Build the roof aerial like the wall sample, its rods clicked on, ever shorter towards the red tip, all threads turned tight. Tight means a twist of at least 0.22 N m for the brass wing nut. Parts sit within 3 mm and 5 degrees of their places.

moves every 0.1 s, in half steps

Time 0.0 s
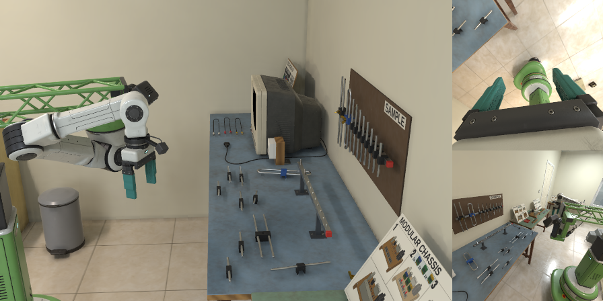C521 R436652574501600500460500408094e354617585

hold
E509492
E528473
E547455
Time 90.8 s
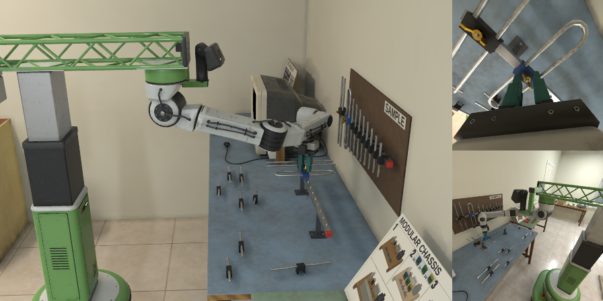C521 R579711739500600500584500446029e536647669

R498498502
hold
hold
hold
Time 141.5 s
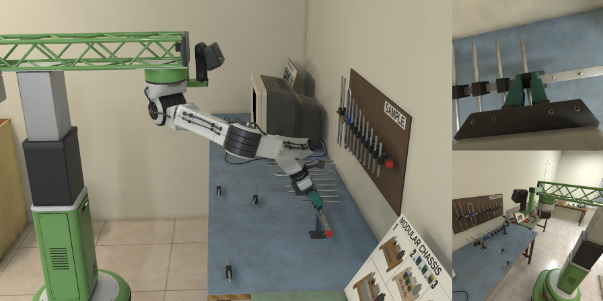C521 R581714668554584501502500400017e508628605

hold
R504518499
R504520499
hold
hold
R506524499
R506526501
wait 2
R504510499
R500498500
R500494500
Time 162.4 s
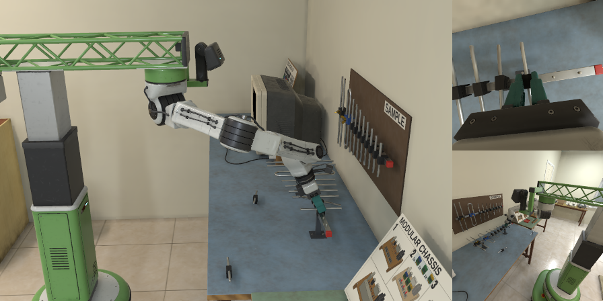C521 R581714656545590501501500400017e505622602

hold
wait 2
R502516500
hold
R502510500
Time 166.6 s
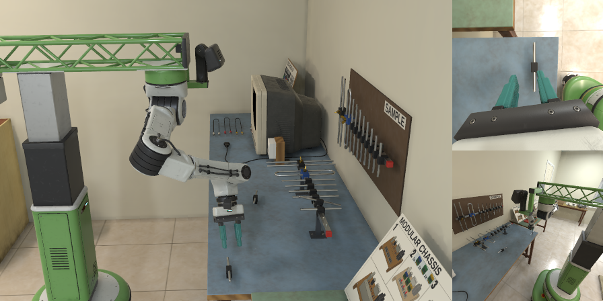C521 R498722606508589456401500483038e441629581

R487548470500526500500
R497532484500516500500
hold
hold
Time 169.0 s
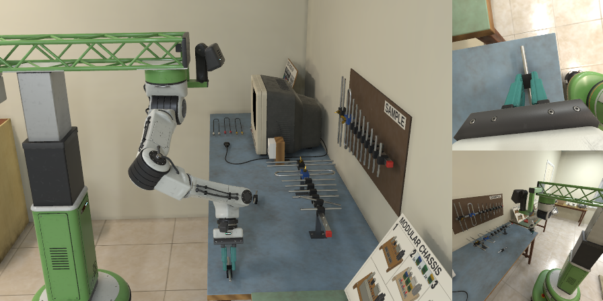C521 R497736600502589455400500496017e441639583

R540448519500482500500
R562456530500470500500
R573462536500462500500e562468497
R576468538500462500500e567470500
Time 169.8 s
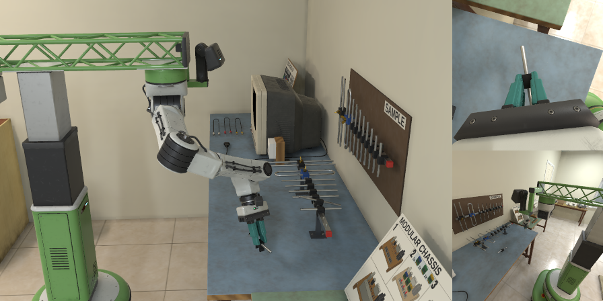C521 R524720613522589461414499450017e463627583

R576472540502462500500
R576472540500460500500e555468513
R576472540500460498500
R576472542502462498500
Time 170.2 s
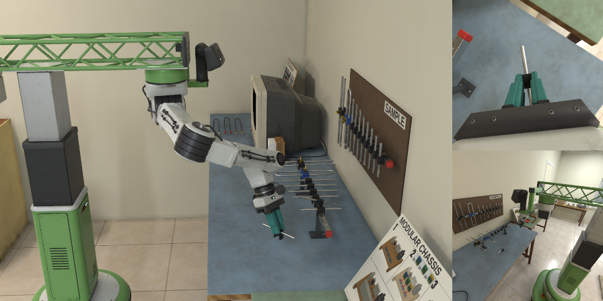C521 R541715621532589469431499427017e474621585

R576472540502462500500
R576472540500460500500
R574472542500460500500
R574472540500462500500e542474521
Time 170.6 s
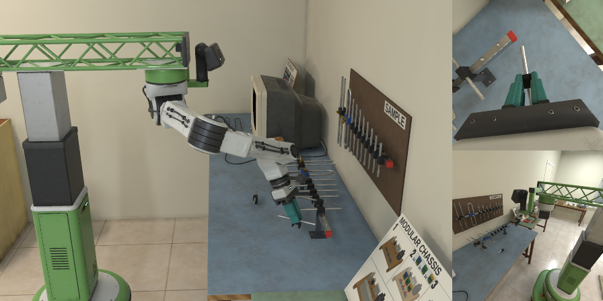C521 R555710629539590478452499412017e484616589

R574474540500462498500e540476521
R574474540502460498500
R574478542502460500500
R572484540500462500500
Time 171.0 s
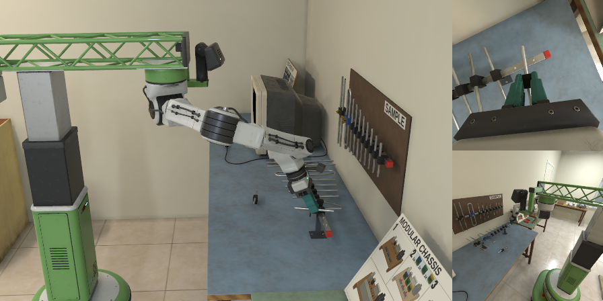C521 R573704638544590492482500402017e493613594

R554504531500466500500
R532522519500474500500
R514520508500486498500
R503508504500494498500
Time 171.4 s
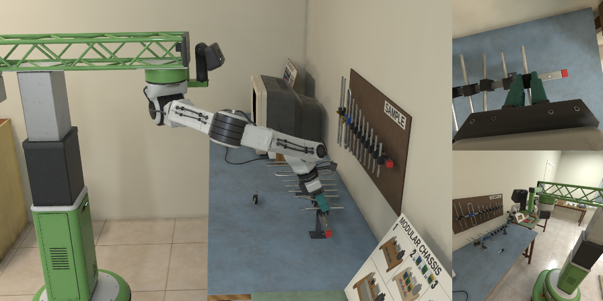C521 R581706643544590500500500400017e498616597

R498500500
hold
hold
R498508500501500496500
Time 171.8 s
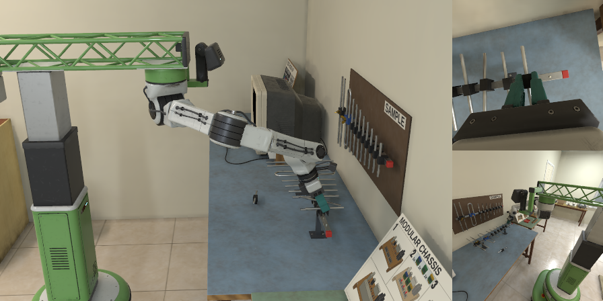C521 R581706643545589500502500400017e497616597

R498516500501500492500
R498518498500500490500
R498516498501500492500
R496518501
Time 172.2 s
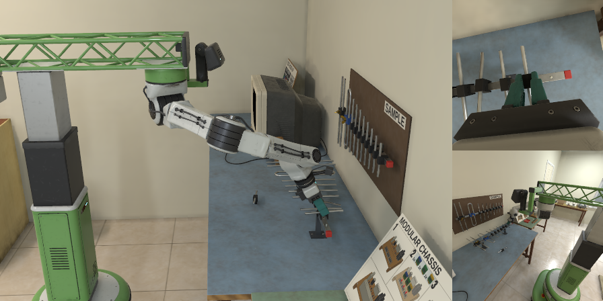C521 R581710643551586501502500400017e496619595

R498518500500500498500
R500514500
R500514500
R500516500
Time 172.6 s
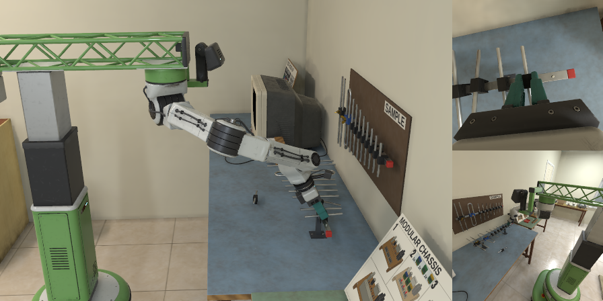C521 R581713643551586501502500400017e496622595

R500514500
R502518500
R502522500
hold
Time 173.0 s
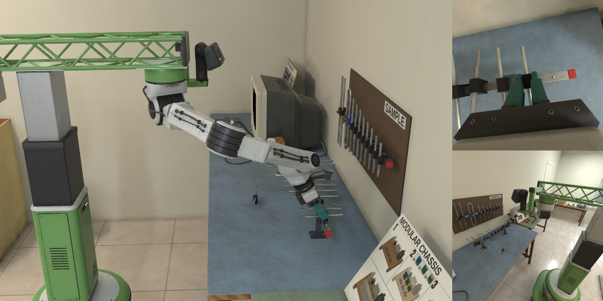C521 R581714643552585501502500400018e496623595

R502520498
hold
hold
R500506500e504496501
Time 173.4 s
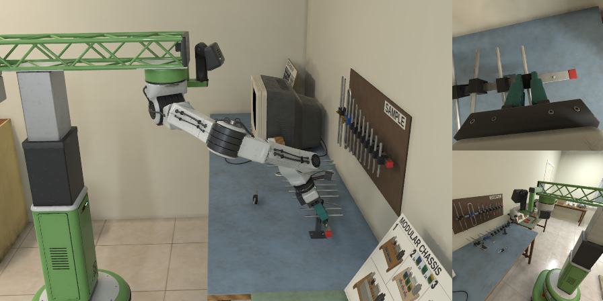C521 R581714643551586501502500400017e496623596

R500496500
R500494500
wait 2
R500496500500500500515
hold
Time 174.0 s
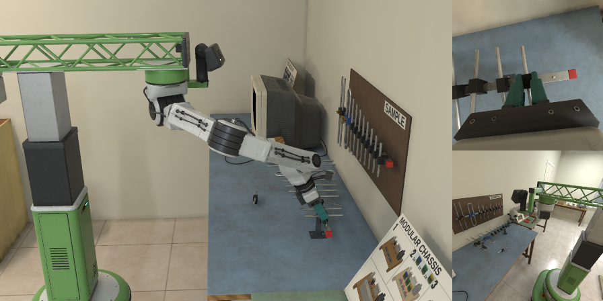C521 R581714643551586501502500400017e497622596

R500498500
hold
hold
hold
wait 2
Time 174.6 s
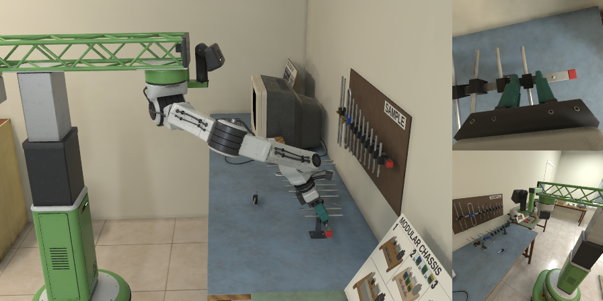C521 R581714643551586501502500400032e497622596

R490468502500496500500
R479440508500490500506
R461440533500480500500
R446462562500468502500
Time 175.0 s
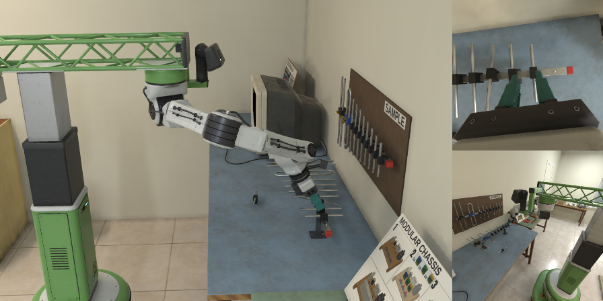C521 R575704648550586506513500401032e493615594

R441482579500462502500e496474499
R440500586500460502500e509486507
R441514590500460502500e518500511
R441518590500462502500e523512514
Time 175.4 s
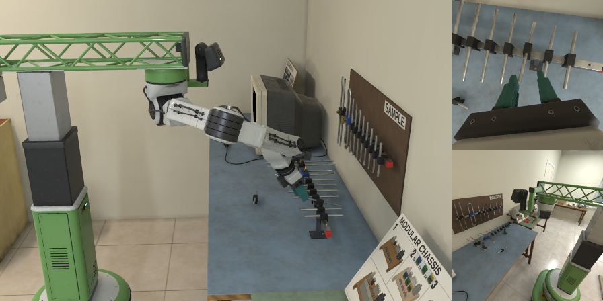C521 R563705666546587520540500409038e495612595

R441518590498462502500e530514519
R440520588498462502500e534512522
R441520590500462502500e539514528
R440520588500462502500e542514531
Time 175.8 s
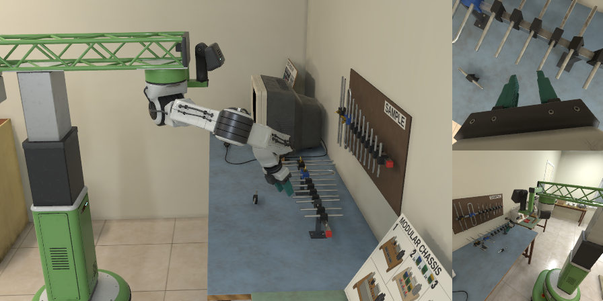C521 R550709685537587531564500423038e502615600

R442518587498462502500
R440518588498462502500
R440520588500460500500
R440520588500460500500
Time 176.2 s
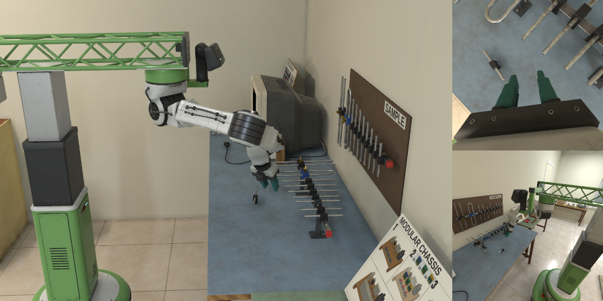C521 R538713704527588540583500445038e512620608

R442522587498462502500e557520561
R444528585498462502500e557520573
R451540582498462500500e554530578
R462548576498464500500e549534581
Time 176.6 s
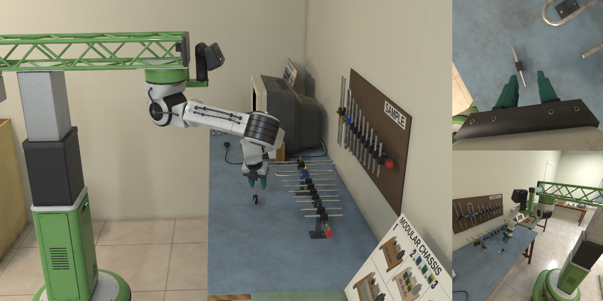C521 R527720722514589544595500470038e524625623

R477552557500470500500e538524568
R492548536500476500500e527514552
R499530516500486500500e513510528
Re503504508
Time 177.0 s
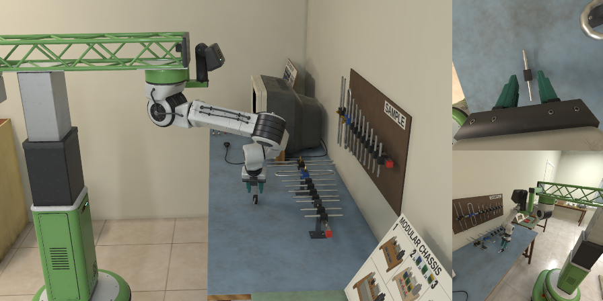C521 R526729729507589545599500484038e530630634

hold
hold
R501520506
R500542512500502500500
R500546512
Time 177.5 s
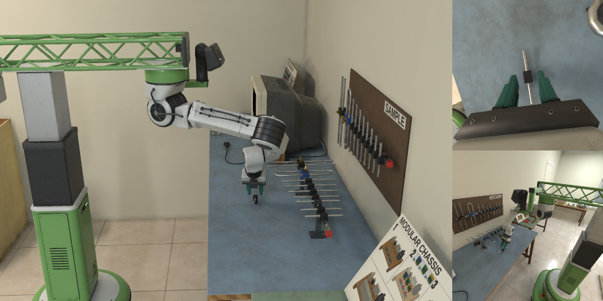C521 R526733730508589546599500484038e530634635

R500536510
R499520506
hold
hold
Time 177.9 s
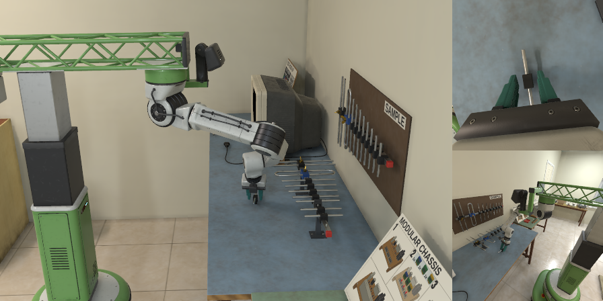C521 R526738731508589545599500483038e530639637

R500498500500500500470
hold
hold
hold
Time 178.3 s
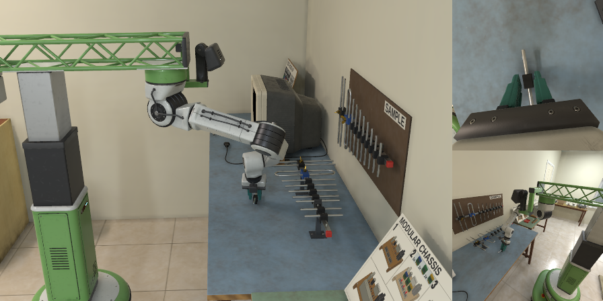C521 R526738731508589545599500483023e530639637

hold
hold
hold
hold
R500474500
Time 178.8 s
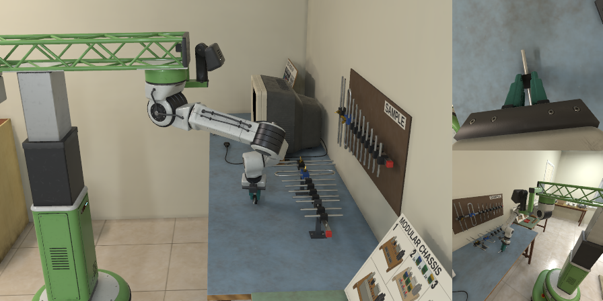C521 R526737731508589545599500483017e530639637

R502444500500504500500
R504416497500514500500e499450482
R505402493500526500500
R514396477500530500500
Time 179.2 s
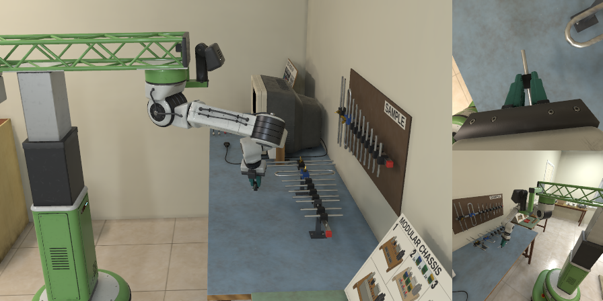C521 R527722731512589545596500474017e529630633

R527402459500532500500
R540422436500534500500
R547446419500534500500e453446427
R555466407500532500500e447452428
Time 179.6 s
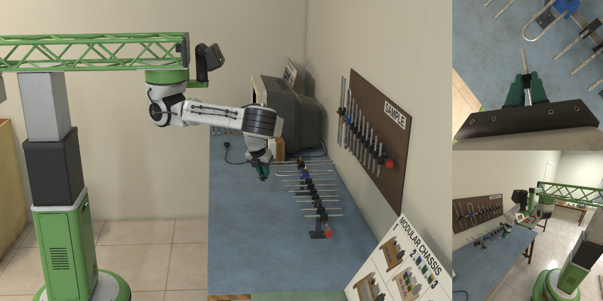C521 R534705718523589540587500451017e521618619

R558478403500532500500e444462433
R557488399500532500500
R557490399500534500500
R557490399500534500500
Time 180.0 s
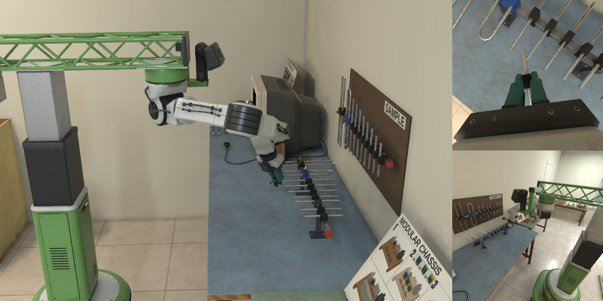C521 R547701694532589533571500429017e509612606

R559488398500532500500
R557490399500532500500e451478466
R555490399500532500500
R555488399500532500500
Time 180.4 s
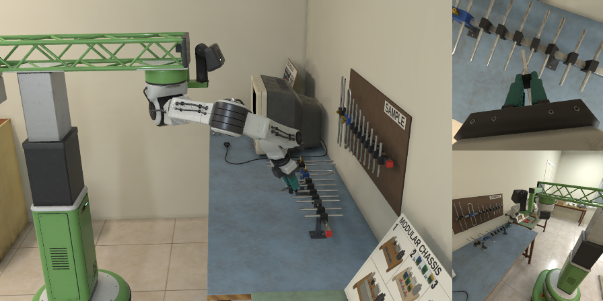C521 R558700675538589526555501416017e498608598

R557488397500534498500
R557490399498534498500
R555490399498532500500
R555490397500532500500
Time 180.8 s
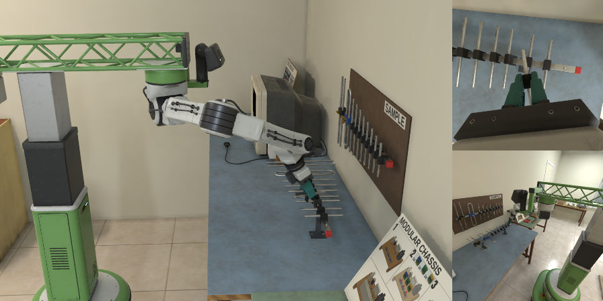C521 R571697650543589514530500405017e491607594

R555496399500534498500
R553512406500532498500
R544528417500530500500
R525542447500524500500
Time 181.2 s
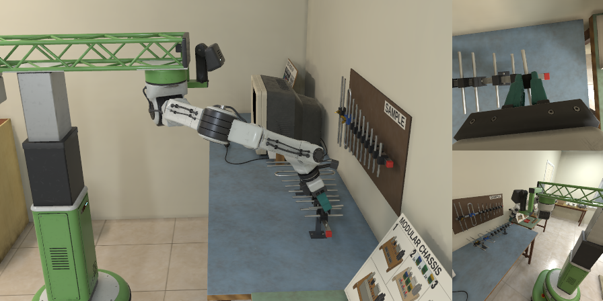C521 R580700633546589505510501401017e490611592

R509546480498518498500e520516509
R502530498498510498500e520506511
hold
R498502502
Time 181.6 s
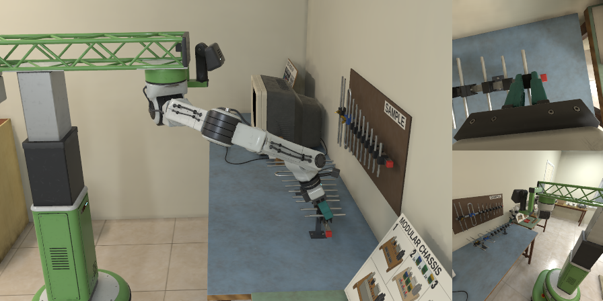C521 R581706630546589500501500400017e492613594

R498500502
hold
hold
R500508500501500494500
R498516500500500488500
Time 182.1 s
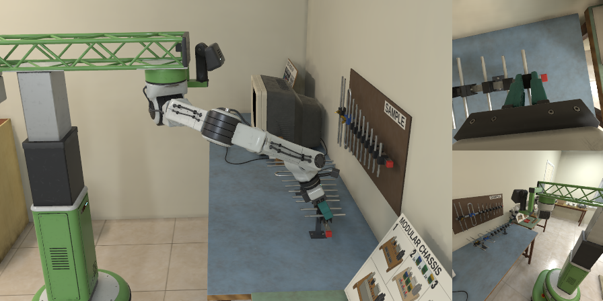C521 R581707630548588501502500400017e492614593

R498520500502500486500
R498518500502500486500
R498518500500500490500
R498518500
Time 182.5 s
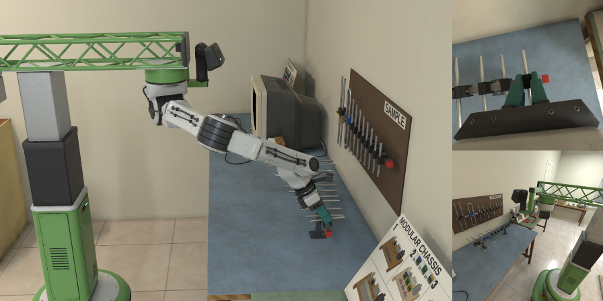C521 R581710630556583501502500400017e489618592

R500524500
R498530500
R496532501
R502524502
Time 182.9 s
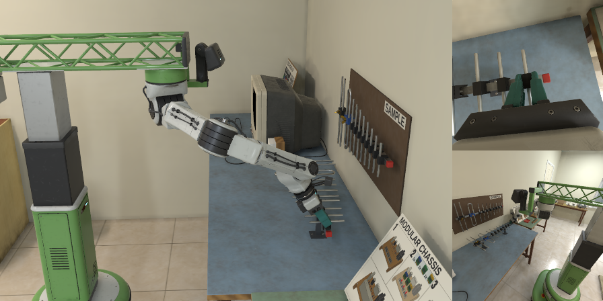C521 R581714631556583501502500400017e490621592

R502514500
R504520499e509506503
hold
hold
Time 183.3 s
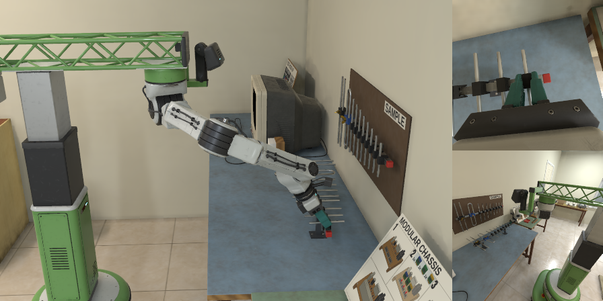C521 R581714631556583501502500400017e490620592

hold
R504522499
R504526499
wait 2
R502510500
R500498500
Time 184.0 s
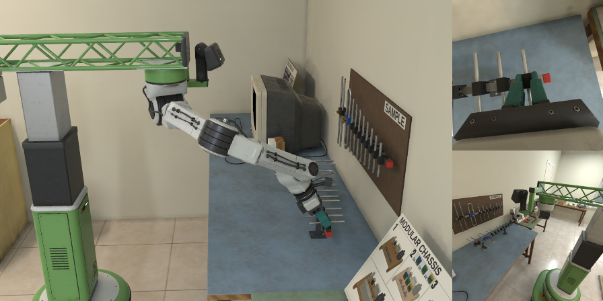C521 R581714631556583501502500400017e490620592

R500494500
R500494500
hold
hold
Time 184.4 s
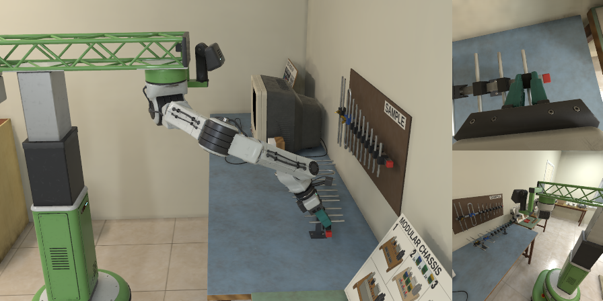C521 R581714631556583501502500400017e490620592

R500484500
R500472500
R500476500
hold
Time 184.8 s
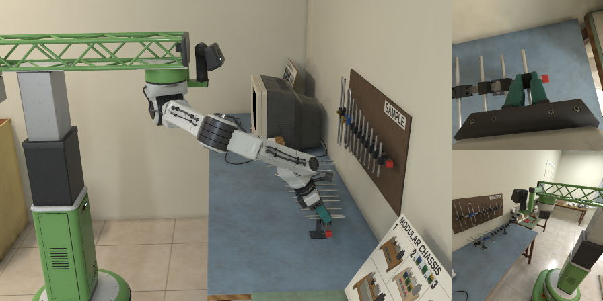C521 R581710631556583501502500400017e489617592

hold
hold
R500504500
R500508500500500502500
R500512500
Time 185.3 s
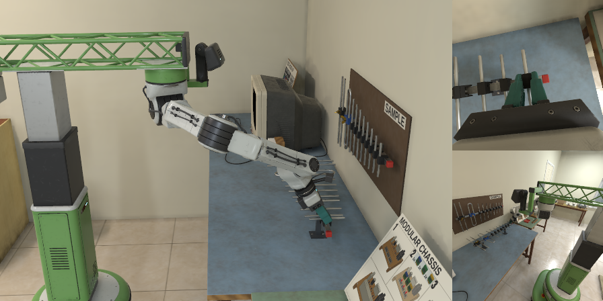C521 R581711630555583501502500400017e490617592

R498514500
R498516500
R500514498
R500514500
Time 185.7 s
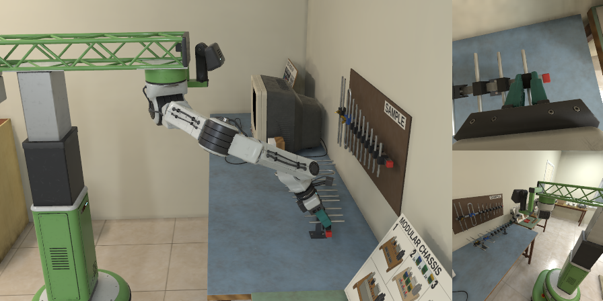C521 R581714630555583501502500400017e490620592

R500514500
R502518500
R504526499
hold
hold
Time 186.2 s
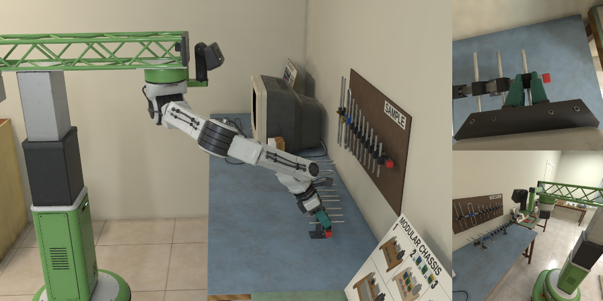C521 R581714631556583501502500400017e490621592

R502510500e509500503
R500498500
R500494500
R500494500
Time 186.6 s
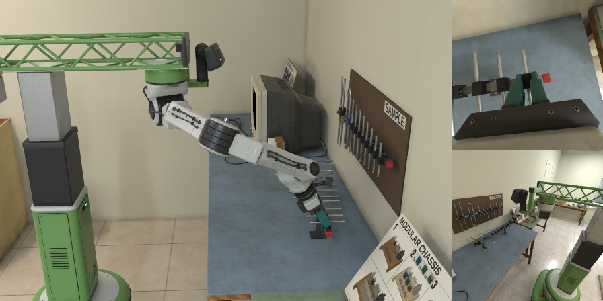C521 R581714631555583501502500400017e491620592

hold
hold
R500484500
R500472500
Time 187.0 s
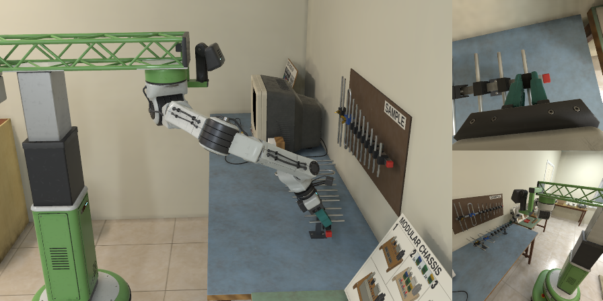C521 R581713631555583501502500400017e490619592

R500476500
hold
hold
hold
R498504500
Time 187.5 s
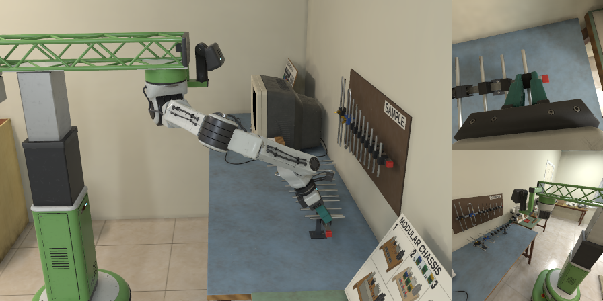C521 R581710631555583501502500400017e490617592

R498508500500500502500
R500512500
R500514500
R500516500
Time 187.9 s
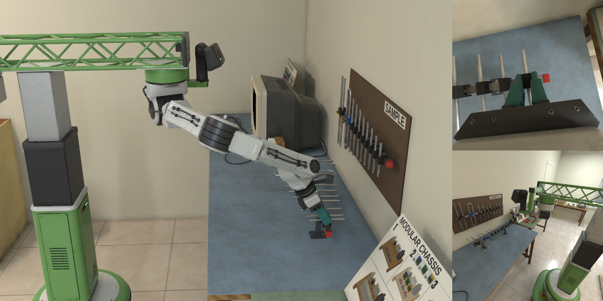C521 R581712631554584501502500400017e490618592

R500514500
R500514500
R500514500
R502518500
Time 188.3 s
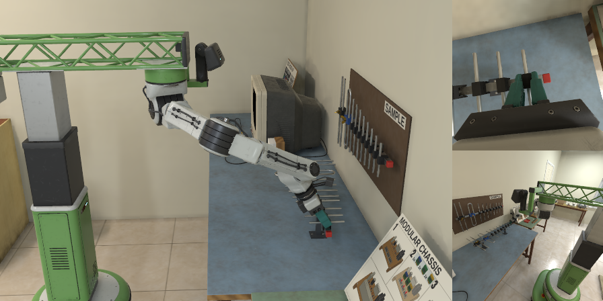C521 R581714631555584501502500400017e491620592

R504526499
hold
hold
R502510500
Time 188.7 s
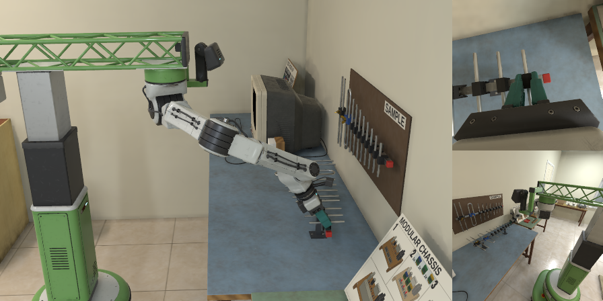C521 R581714631555584501502500400017e491620592

R500498500
R500494500e502490502
R500494500e502492502
Re502492502
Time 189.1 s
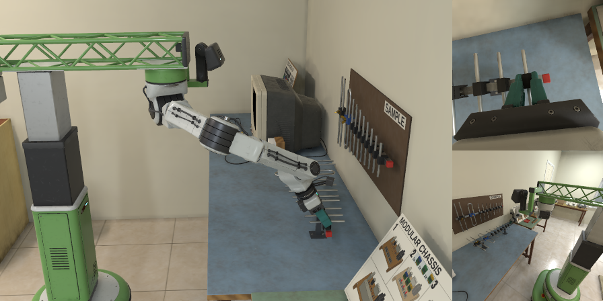C521 R581714630554584501502500400017e491619593

hold
hold
R500486500
R498472500
